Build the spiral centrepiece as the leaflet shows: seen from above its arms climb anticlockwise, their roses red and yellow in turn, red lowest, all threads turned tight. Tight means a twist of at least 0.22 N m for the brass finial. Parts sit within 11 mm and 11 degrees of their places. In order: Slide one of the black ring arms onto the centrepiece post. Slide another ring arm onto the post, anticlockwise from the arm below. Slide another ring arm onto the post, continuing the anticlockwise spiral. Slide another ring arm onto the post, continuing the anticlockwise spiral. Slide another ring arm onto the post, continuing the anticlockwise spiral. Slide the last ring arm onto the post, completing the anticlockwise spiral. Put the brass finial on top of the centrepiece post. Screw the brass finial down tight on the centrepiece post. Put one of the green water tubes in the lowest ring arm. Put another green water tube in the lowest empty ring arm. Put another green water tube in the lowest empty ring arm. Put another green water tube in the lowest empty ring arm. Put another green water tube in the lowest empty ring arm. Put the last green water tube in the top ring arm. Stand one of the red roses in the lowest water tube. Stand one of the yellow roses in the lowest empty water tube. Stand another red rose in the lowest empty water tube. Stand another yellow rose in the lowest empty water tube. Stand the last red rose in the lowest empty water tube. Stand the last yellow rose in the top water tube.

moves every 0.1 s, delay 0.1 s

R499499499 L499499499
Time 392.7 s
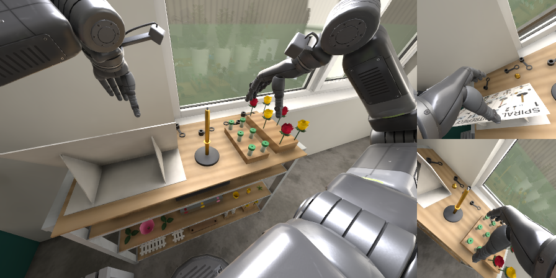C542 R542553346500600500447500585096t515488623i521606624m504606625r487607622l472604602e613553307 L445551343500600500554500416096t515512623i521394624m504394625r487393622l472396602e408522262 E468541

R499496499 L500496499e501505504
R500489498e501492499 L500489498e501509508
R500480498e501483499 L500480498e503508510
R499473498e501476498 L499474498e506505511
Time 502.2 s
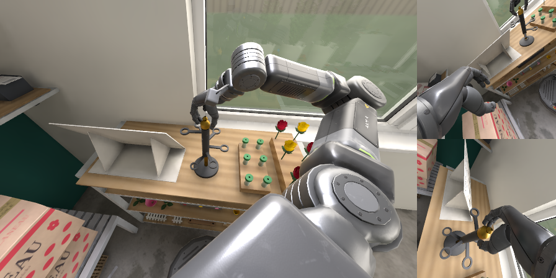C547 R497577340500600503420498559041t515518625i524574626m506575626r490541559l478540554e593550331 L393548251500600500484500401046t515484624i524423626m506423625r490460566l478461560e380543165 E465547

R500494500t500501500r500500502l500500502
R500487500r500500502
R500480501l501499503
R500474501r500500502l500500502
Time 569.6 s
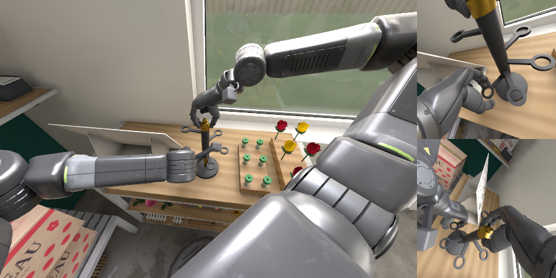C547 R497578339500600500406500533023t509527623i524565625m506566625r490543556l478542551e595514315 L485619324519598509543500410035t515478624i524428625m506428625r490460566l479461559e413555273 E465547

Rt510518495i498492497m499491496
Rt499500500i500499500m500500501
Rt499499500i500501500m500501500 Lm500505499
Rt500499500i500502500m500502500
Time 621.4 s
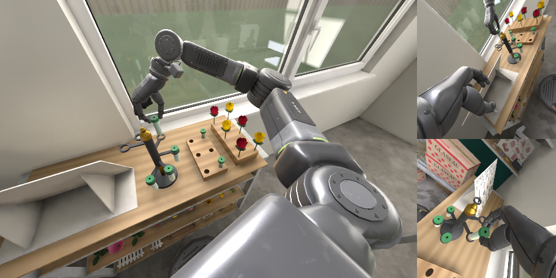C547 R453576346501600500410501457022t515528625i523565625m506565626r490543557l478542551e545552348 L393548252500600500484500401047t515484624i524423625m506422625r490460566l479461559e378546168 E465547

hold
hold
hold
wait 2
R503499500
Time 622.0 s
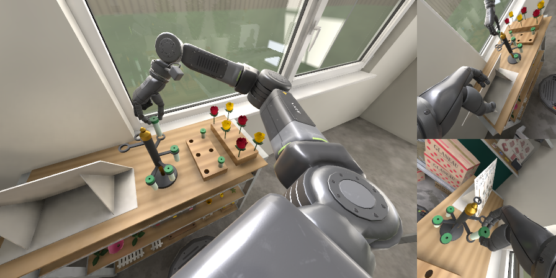C547 R452577346500600500410500457022t515528625i523565625m506565626r490543557l478542551e545552348 L393548252500600500484500401047t515484624i524423625m506422625r490460566l479461559e378546168 E465547

hold
hold
hold
R501502499500500501500e503498500
R501506499
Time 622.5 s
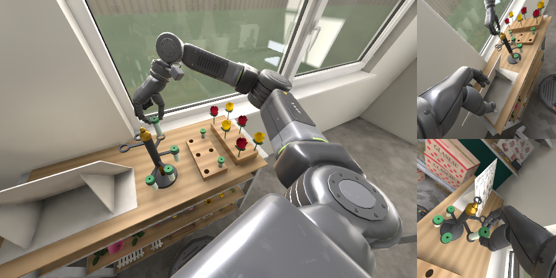C547 R453577346500600500410500457022t515528625i523565625m506565626r490543557l478542551e546552348 L393548252500600500484500401047t515484624i524423625m506422625r490460566l479461559e378546168 E465547

R502508500
R502509500
R501512500
R501516500
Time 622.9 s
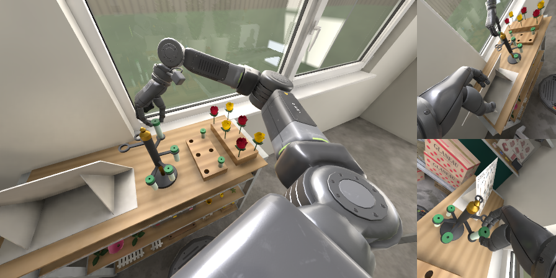C547 R453580346500600500410499457022t515528625i523565625m506565626r490543557l478542551e547553348 L393548252500600500484500401047t515484624i524423625m506422625r490460566l479461559e378546168 E465547

R501520500
R502523499
R501524499
R501524500
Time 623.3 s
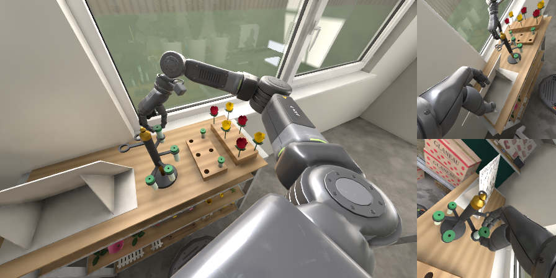C547 R453588346499600500410499457022t515528625i523565625m506565626r490543556l478542551e548557348 L393548252500600500484500401047t515484624i524423625m506422625r490460566l479461559e378546168 E465547

R501519500
R502513500
hold
hold
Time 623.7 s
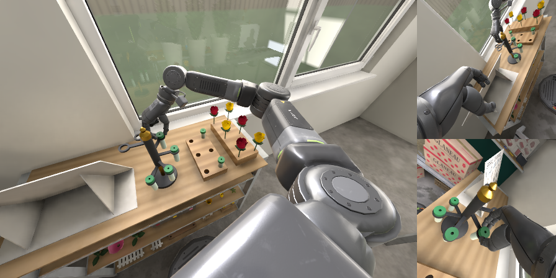C547 R453597346499600500410499457022t515528625i523565625m506565625r490543557l478542551e549561347 L393548252500600500484500401047t515484624i524423625m506422625r490460566l479461559e378546168 E465547

hold
R501501500500500500500
hold
Rt500505499i500499500m500497499
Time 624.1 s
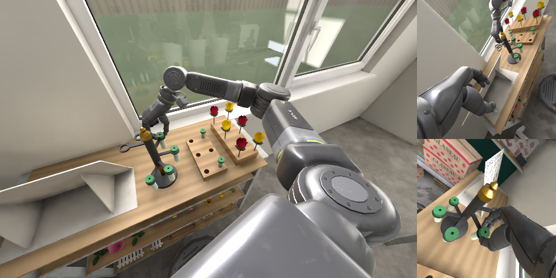C547 R453597346499600500410499457022t515528625i523564625m506565625r490543556l478542551e549561347 L393548252500600500484500401047t515484624i524423625m506422625r490460566l479461559e378546168 E465547

Rt500501500i500501500m500500501
Rt500499500m500501500
Rt500498500i500502500m500502500
Rt500498500i500503500m500503500
Rt500498500i500503500m500504501
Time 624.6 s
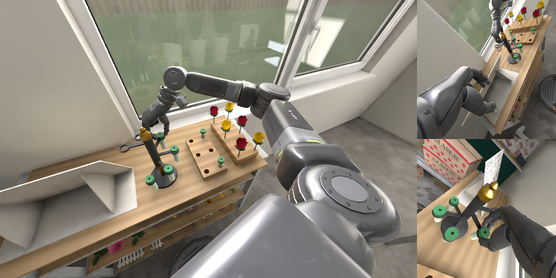C547 R453597346499600500410499457025t515525625i523566625m506565625r490543557l478542551e549561347 L393548252500600500484500401047t515484624i524423625m506422625r490460566l479461559e378546168 E465547

Rt500493499i500507500m500510501r500499502l501498502
Rt500494499m500512501r500498506l500499503
Rt500496500r500499505l501498506
R501499500i500502500m500502500r500499502l500499504
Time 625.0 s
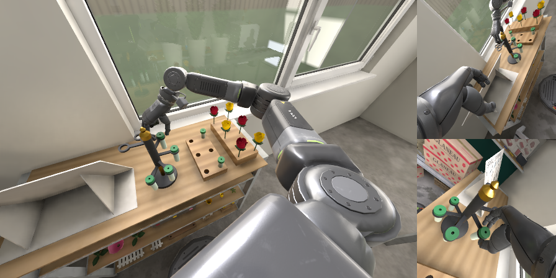C547 R453597346499600500410499457038t515520624i523572625m506573625r490542559l478541553e549561347 L393548252500600500484500401047t515484624i524423625m506422625r490460566l479461559e378546168 E465547

R501495500m500498500r500500502
R502488500r500500502l500500502
R505481503r500500502e501488501
R511477508r500500502
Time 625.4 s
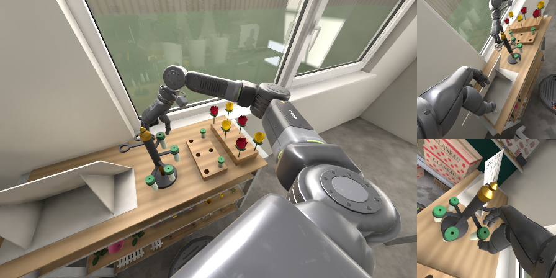C547 R453595346499600500410499457041t515519625i523574625m506575625r490541563l478540557e549561347 L393548252500600500484500401047t515484624i524423625m506422625r490460566l479461559e378546168 E465547

R521482517t500497500i500503500m500503500r500500502l501500501
R532492527l501500501
R541505535r500499501
R544513537r500499501l500499501
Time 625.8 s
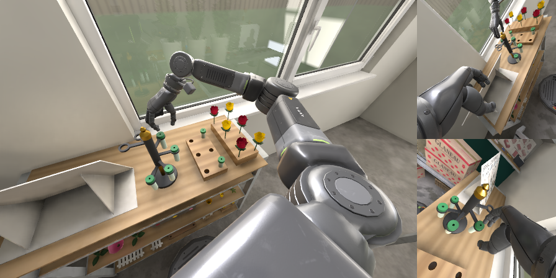C547 R460589353499600500410499457044t515517625i523576625m506577625r490541565l479540559e554557347 L393548252500600500484500401047t515484624i524423625m506422625r490460566l479461559e378546168 E465547

R543519536e524505495
R541521535500500499500
R540523534
R539527533
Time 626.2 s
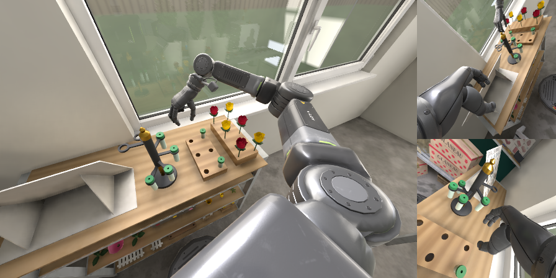C547 R477596368499600500410499457046t514516625i523577625m506578625r490540566l478539560e564560345 L393548252500600500484500401047t515484624i524423625m506422625r490460566l479461559e378546168 E465547

R534531529
R528536524
R519534516
R509526507
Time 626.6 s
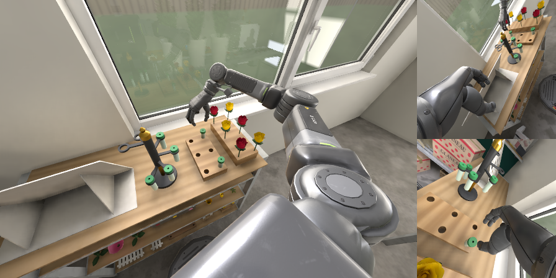C547 R491609380499600499410499457046t514516625i523577625m506578625r490540566l478539560e568565343 L393548252500600500484500401047t515484624i524423625m506422625r490460566l479461559e378546168 E465547

R502515501
hold
hold
hold
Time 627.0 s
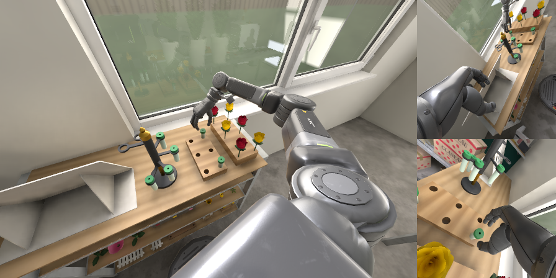C547 R493617382500600500410500457046t514516625i523577625m506578625r490540566l478539560e569568342 L393548252500600500484500401047t515484624i524423625m506422625r490460566l479461559e378546168 E465547

R500499500
hold
hold
R500502499e501497500
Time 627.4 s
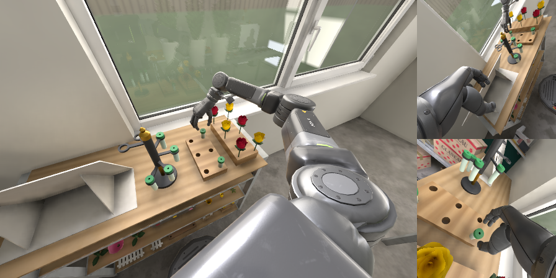C547 R493617382500600500410500457046t514516625i523577625m506578625r490540566l478539560e568568342 L393548252500600500484500401047t515484624i524423625m506422625r490460566l479461559e378546168 E465547

R500507499
R500512499
R500515499t501504500i500498500m500497500
R500513499t501506500i500496500m500495500
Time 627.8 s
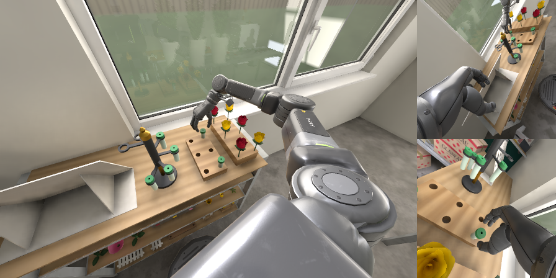C547 R493620382500600500410500457046t514516625i523577625m506577625r490540566l478539560e568568342 L393548252500600500484500401047t515484624i524423625m506422625r490460566l479461559e378546168 E465547

R501509499m500495500
R500504500t500505500i500496500m500495500
Rt500505500i500496500m500495500
Rt500505500i500496500m500495500
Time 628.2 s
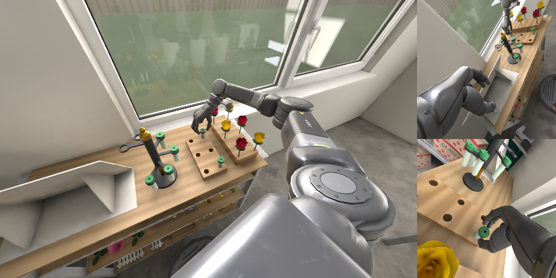C547 R493624382500600500410500457034t515522625i523572625m506571625r490540566l478539560e568570342 L393548252500600500484500401047t515484624i524423625m506422625r490460566l479461559e378546168 E465547

R501499499t500505500i500496501m500495500
Rt500505500i500496501m500495500
Rt500505500i500495500m500495500
Rt500501500i500493500m501500500
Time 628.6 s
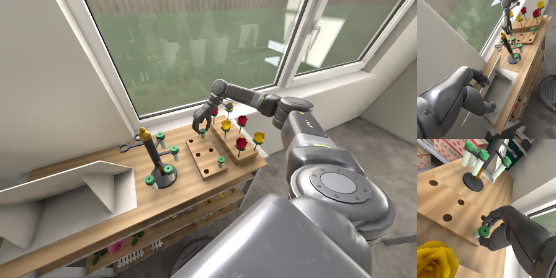C547 R493624382500600500410500457025t516527625i523568626m506566626r490540566l478539560e568570342 L393548252500600500484500401047t515484624i524423625m506422625r490460566l479461559e378546168 E465547

Rt500503499i500497499m500499499
Rt500509498i500497499m500497499r500500499l501501499
Rt501512497i500497499m500496499r500500497l501500497
Rt501509498m500497499
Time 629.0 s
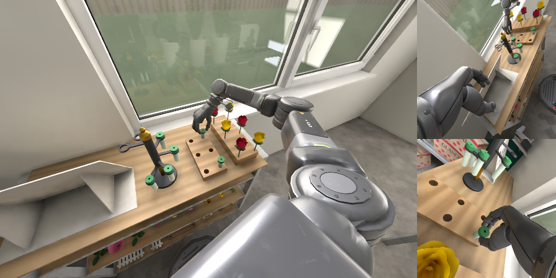C547 R493624382500600500410500457023t515527625i524566626m506565625r490540565l479539559e568570342 L393548252500600500484500401047t515484624i524423625m506422625r490460566l479461559e378546168 E465547

R500498500i499496499r500500497l500500497
R500493500t500507498r500500497l500500497
R500486499
R501477499
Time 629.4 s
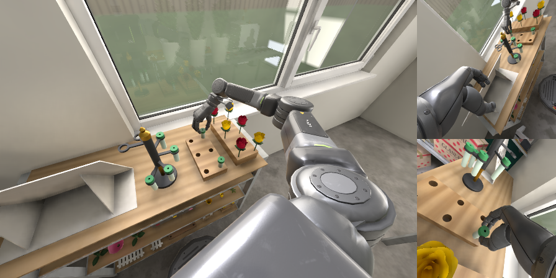C547 R493622382500600500410500457023t515528625i524566626m506565625r490540561l479539555e568569342 L393548252500600500484500401047t515484624i524423625m506422625r490460566l479461559e378546168 E465547

R501470499m500496499r500501498l500501499
R499463499
R497457499
R492452498r500501499l500501499e493480505
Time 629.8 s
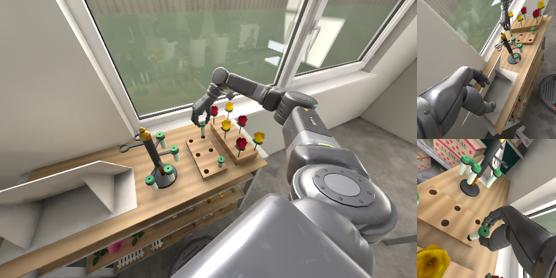C547 R493610381500600500410500457023t515528625i524566626m506565625r490541559l478540554e569566343 L393548252500600500484500401047t515484624i524423625m506422625r490460566l479461559e378546168 E465547

R485450495
R476452492i499495499r500501499
R468457489t501508498
R460466488t501509498
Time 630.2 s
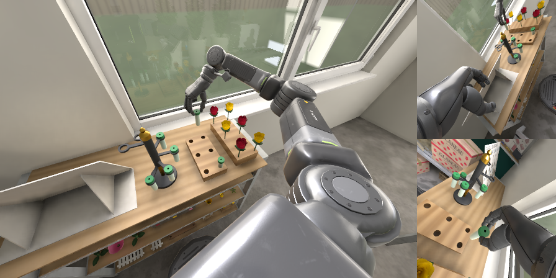C547 R485591379500600500410500457023t515528625i524566626m506565625r490542558l478541553e564559345 L393548252500600500484500401047t515484624i524423625m506422625r490460566l479461559e378546168 E465547

R455474486r499501499l500501499
R453479482e467486505
R453481478e468486503
R456481474m500496498r500500499
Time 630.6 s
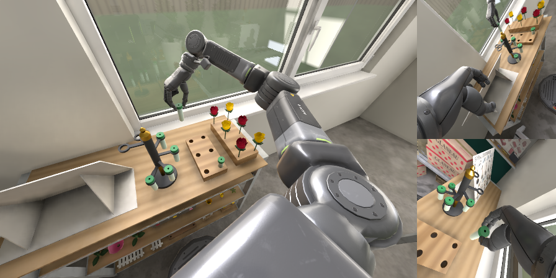C547 R467580373500600500410500457023t515528624i523566626m506565625r490543558l478542552e552553347 L393548252500600500484500401047t515484624i524423625m506422625r490460566l479461559e378546168 E465547

R459481469
R463481465t501510498l501500499
R466482461
R469483459r500501499
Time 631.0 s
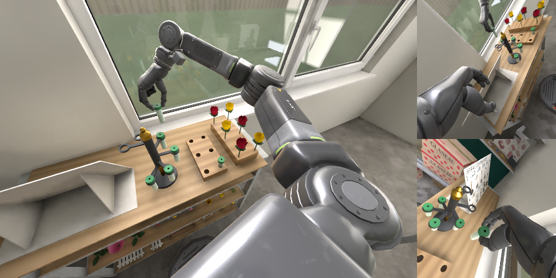C547 R450573360500600500410500457022t516528625i523566626m506565625r490542557l478542552e540549347 L393548252500600500484500401047t515484624i524423625m506422625r490460566l479461559e378546168 E465547

R471484458e481488497
R474490461
R479496466
R487504478
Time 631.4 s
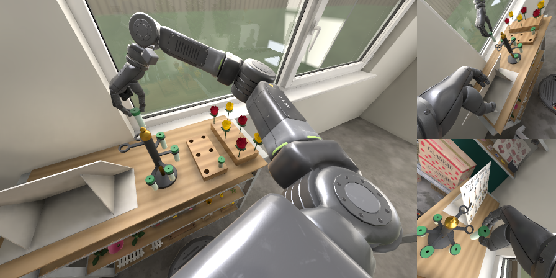C547 R438568344500600500410500457022t516528625i523566626m506565625r490543556l478542551e532545346 L393548252500600500484500401047t515484624i524423625m506422625r490460566l479461559e378546168 E465547

R495508490
R501508498
hold
hold
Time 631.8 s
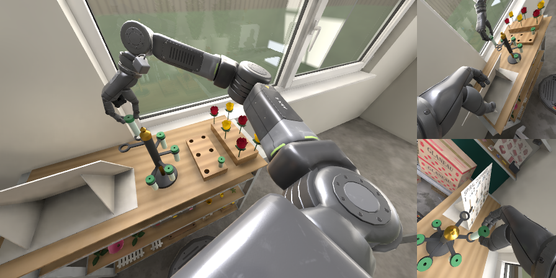C547 R436571340500600500410500457022t516528625i523566626m506565625r490543556l478542551e529546346 L394548252500600500484500401047t515484624i524423625m506422625r490460566l479461559e378546168 E465547

hold
hold
hold
R502499501499500500500
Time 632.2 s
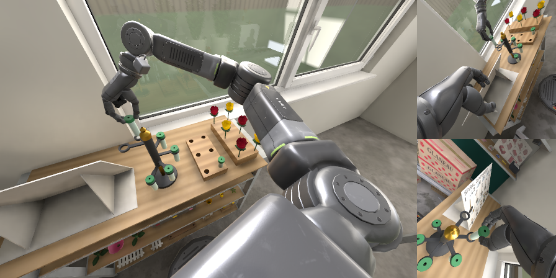C547 R436571340500600500410500457022t516528625i523566626m506565625r490543556l478542551e529546346 L393548252500600500484500401047t515484624i524423625m506422625r490460566l479461559e378546168 E465547

R502500502497500500500
R502502502
R502505501498500501500
R502507500
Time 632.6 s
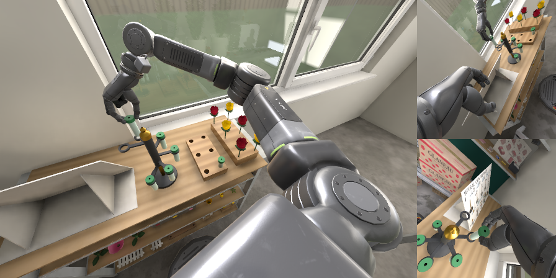C547 R436572340500600497410499457022t516528625i523566626m506565625r490543556l478542551e529547346 L393548252500600500484500401047t515484624i524423625m506422625r490460566l479461559e378546168 E465547

R502509500
R502512500500500500500
R502517500
R502521500
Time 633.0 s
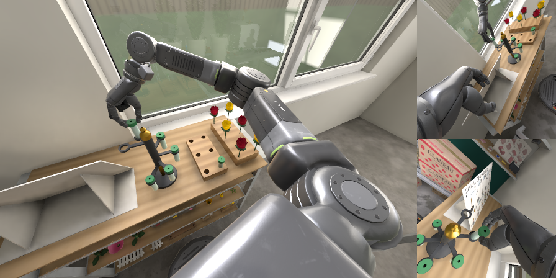C547 R436576341500600496410498457022t516528625i523566626m506565625r490543556l478542551e530550347 L393548252500600500484500401047t515484624i524423625m506422625r490460566l479461559e378546168 E465547

R502523500e504508501
R502523500e503508501
R502522500
R502518499
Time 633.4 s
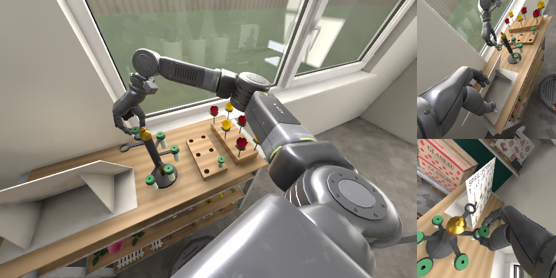C547 R436585340500600496410498457022t516528625i523566626m506565625r490543556l478542551e531553347 L393547252500600500484500401047t515484624i524423625m506422625r490460566l479461559e378546168 E465547

R502511500
hold
R501501500
hold
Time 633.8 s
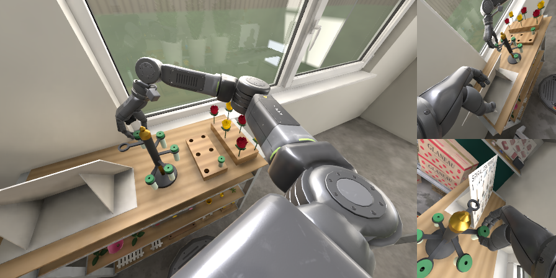C547 R436589340499600496410498457022t516528625i523566626m506565625r490543556l478542551e532556347 L393547252500600500484500401047t515484624i524423625m506422625r490460566l479461559e378546168 E465547

hold
Ri499494498m500497500
Rt500505499i500497499m500498500
Rt500501500i500501500m500499500
Rt500499500m500501500
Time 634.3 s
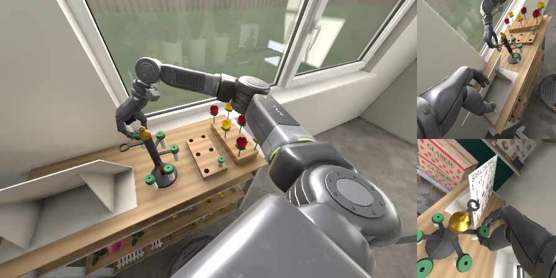C547 R436589340499600496410498457022t516528625i523566626m506564625r490543556l478542551e532556347 L393547252500600500484500401047t515484624i524423625m506422625r490460566l479461559e378546168 E465547

Rt500499500i500502500m500502500
Rt500498500i500503500m500503500
R502500500t500498500i500503500m500504501
Rt500493500i500508500m500511501r500498503l500499501
